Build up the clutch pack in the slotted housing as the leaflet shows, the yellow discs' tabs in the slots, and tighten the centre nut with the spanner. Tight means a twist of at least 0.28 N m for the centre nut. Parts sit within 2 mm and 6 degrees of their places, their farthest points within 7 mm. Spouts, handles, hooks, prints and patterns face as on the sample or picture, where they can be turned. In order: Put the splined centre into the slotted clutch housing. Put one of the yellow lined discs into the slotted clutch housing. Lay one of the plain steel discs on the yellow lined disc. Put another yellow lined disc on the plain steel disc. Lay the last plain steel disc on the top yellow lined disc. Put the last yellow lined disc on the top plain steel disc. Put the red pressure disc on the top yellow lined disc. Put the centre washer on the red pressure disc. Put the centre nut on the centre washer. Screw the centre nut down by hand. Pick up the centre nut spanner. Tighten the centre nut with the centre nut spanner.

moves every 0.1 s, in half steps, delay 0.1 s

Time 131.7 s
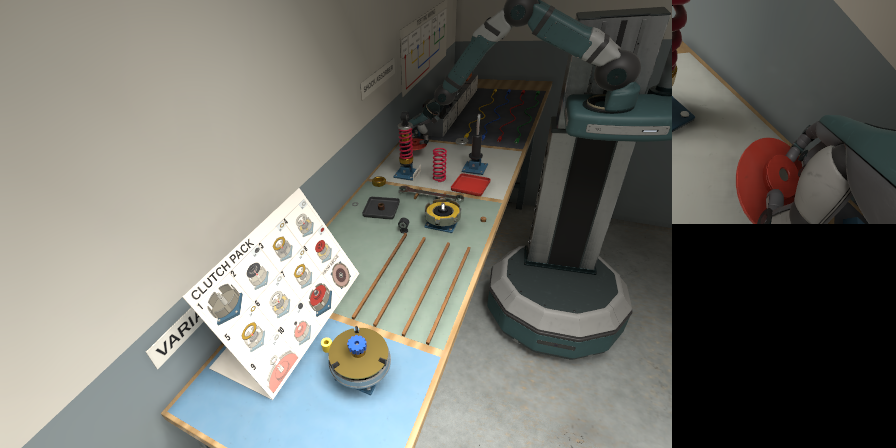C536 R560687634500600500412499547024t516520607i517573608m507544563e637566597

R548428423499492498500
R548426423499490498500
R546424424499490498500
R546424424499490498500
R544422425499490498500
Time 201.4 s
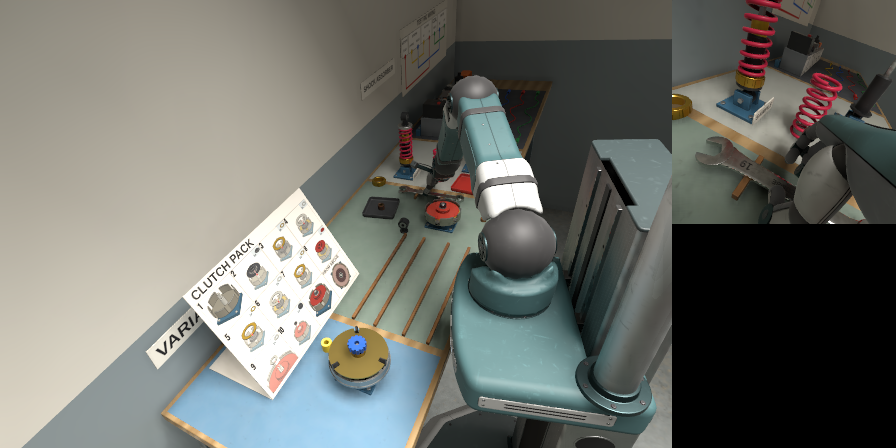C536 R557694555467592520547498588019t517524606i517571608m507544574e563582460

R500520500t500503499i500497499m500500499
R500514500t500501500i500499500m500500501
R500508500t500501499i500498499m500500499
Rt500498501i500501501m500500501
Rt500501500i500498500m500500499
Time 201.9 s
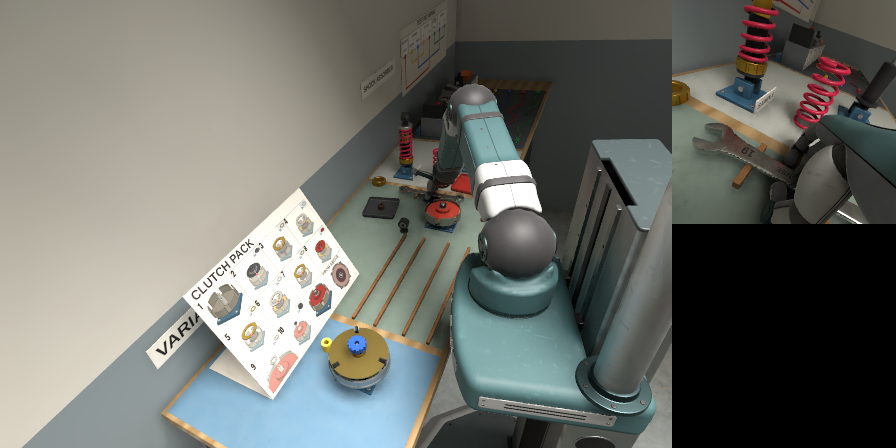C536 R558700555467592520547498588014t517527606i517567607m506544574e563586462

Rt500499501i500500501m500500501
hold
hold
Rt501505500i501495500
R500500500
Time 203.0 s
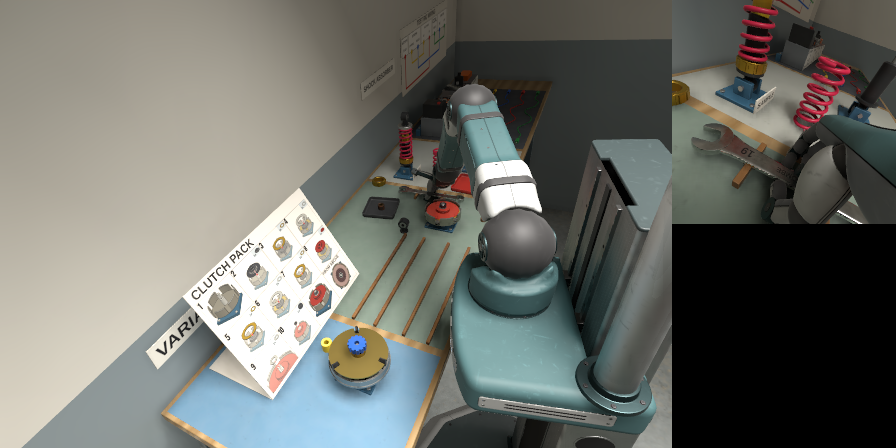C536 R558700555467592520547498588008t517530606i518561607m506544573e564586462

Rt501509497i501491497m500500497
Rt500504499i500494498m500500497
Rt500503499i500495498m500500497
Rm500500497
Rm500500497
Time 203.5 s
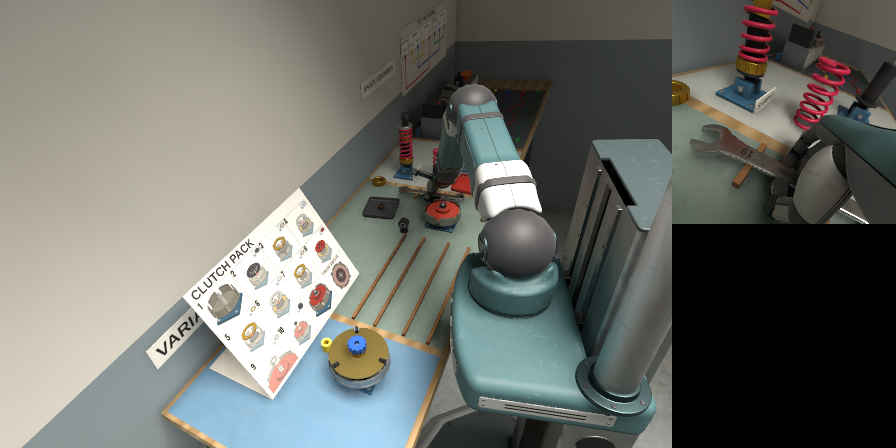C536 R558700555467592520547498588006t517531606i518561608m506544568e563586462

R500498500m500500497
R500490500
R503480501m500500497
R513470501t500504498i501494497m500501498
R526462501499500496500t500503498
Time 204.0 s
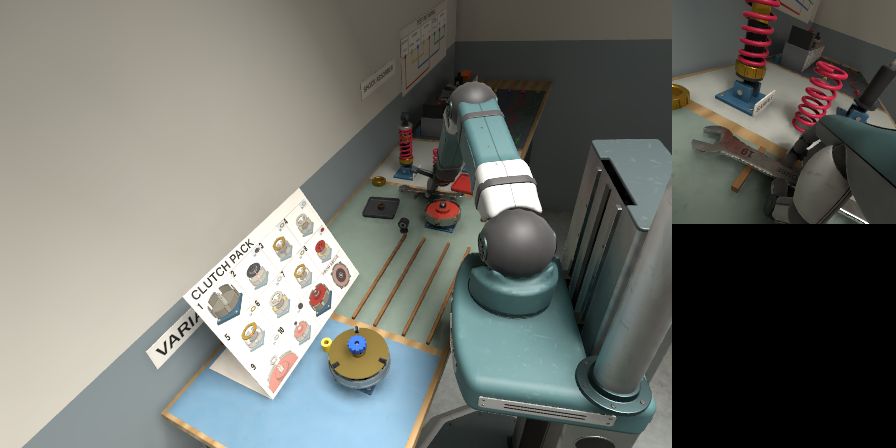C536 R558698555467592520547498588006t517531606i518561608m506544564e564584461

R542456497497498493500m500501499
R553452493497494486500t501505497i502493496
R559450480496490482500t501506497i502492496
R560450465492486479500t501507496i502491495
R558452451492486479500t500508496i501490495
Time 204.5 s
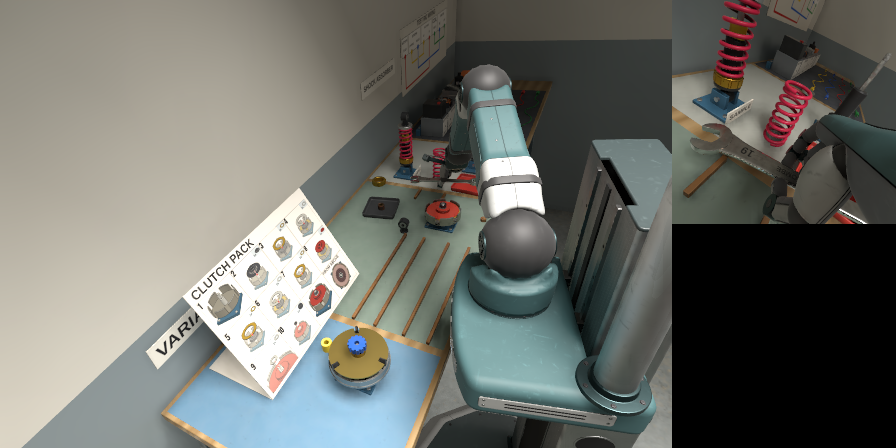C536 R571686553476596516542495591007t518532606i519561608m506545563e568575457

R555454441492486479500t501509495i502489494
R548460435493488481500i502489494
R544464428492488484500
R538468424493490486500t501509496
R535472421493494488500
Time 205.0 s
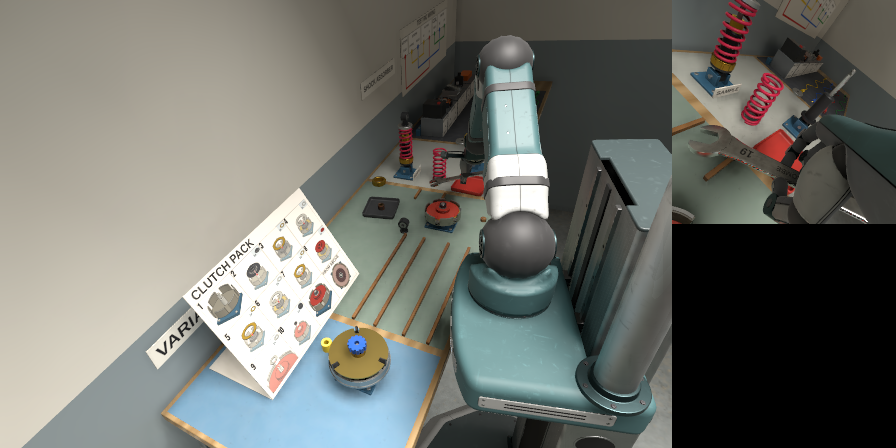C536 R583677538490599509531495595006t518532606i519561608m506545563e573560447

R533478415494496489500
R531482416495498491500
R524496421496500495500
R520510428497502497500
R516522445497502497500
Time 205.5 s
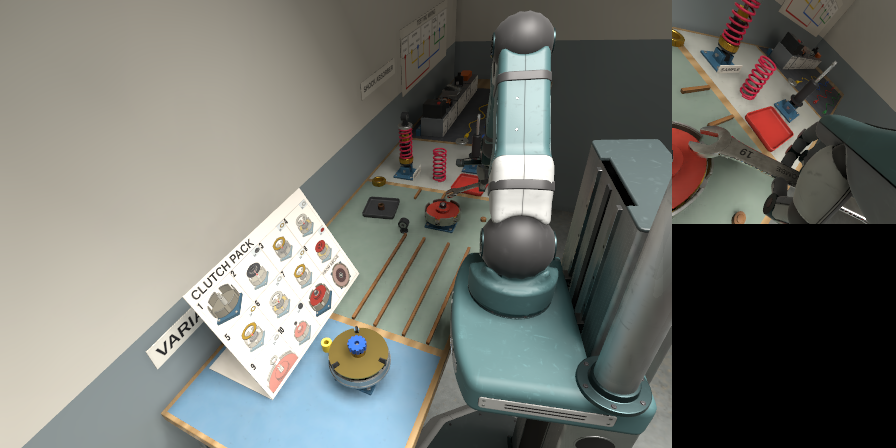C536 R591672516498600505527496596006t518532606i519561608m506545563e575549435

R511528462497502499500
R507530478
R504524492
R503514507498492494500
R504506518498486488500
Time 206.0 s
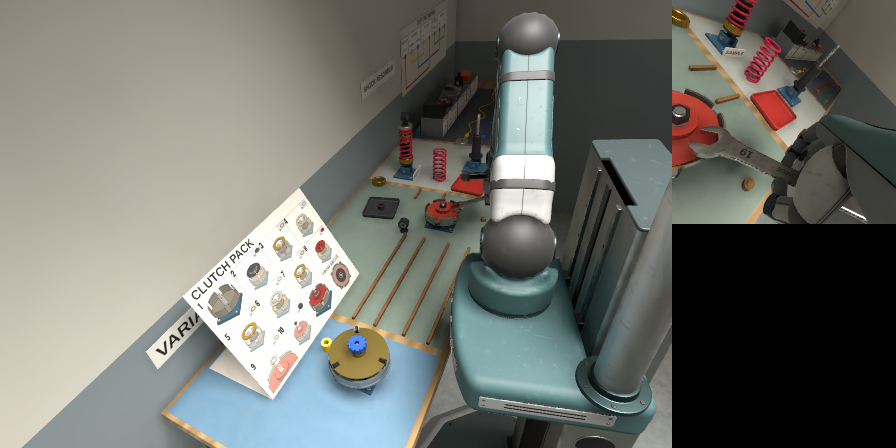C536 R594679507500600503528497596006t518532606i519561608m506545563e577550436

R507512519497484486500
R510526515498486488500
R510536509499490492500
R508540504499496496500
R504536499
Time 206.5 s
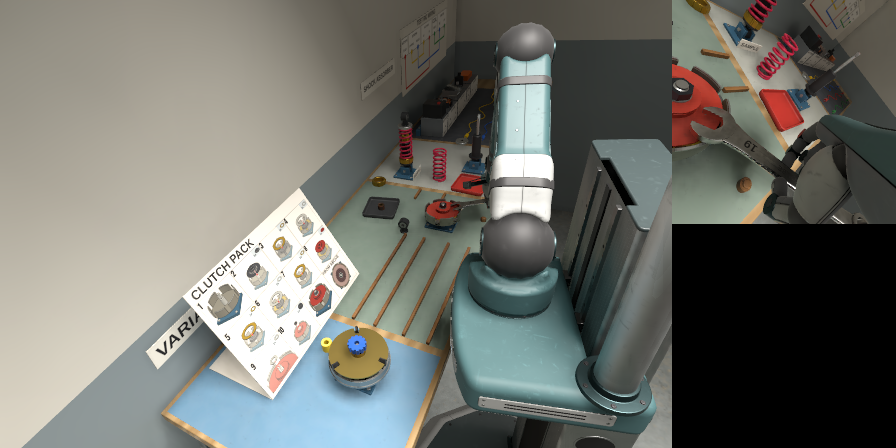C536 R596685511509600502516497599006t518532606i519561607m506545563e579555441

R502530499
R497526499
R493522498
R487510500501500502500
R485500499
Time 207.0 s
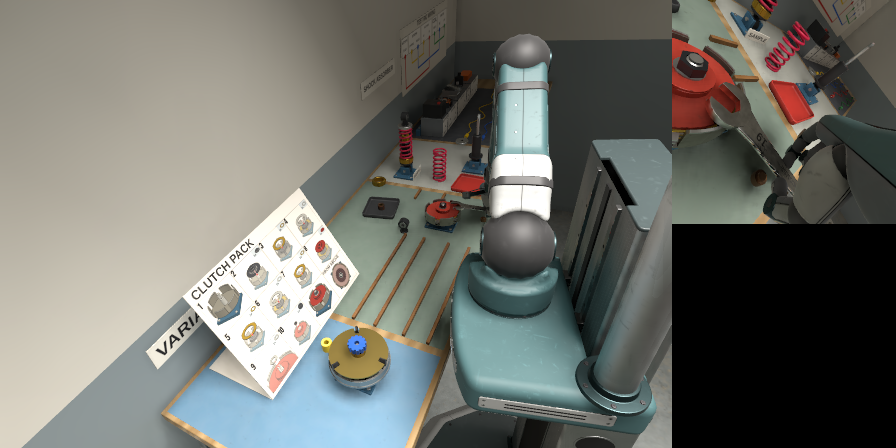C536 R596692511509600501516497599006t518532606i519561607m506545563e580560445

R489496498501500502500
hold
hold
hold
R497498499501502502500
R495498498501504504500
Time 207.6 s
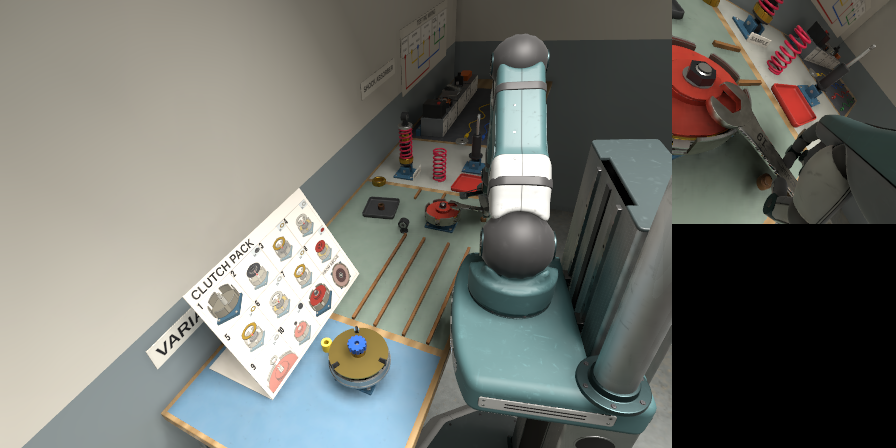C536 R593692511508600502517497599006t518532606i519561607m506545563e579560446

R491496499501504504500
R489496500
R489498500501500502500
R489498500
R489496500501500502500
